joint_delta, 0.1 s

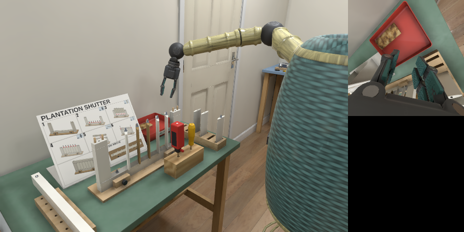R joints 118 57 54 93 110 65 92, 814 -389 229, 15 19 -97, -88 -43 -22, 42. Torso joints 628. Base. Camera 113 673 623, 48 -78 -39, -85 -53 0

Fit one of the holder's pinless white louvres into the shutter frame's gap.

R528525478562464521623495 T501 B500500500
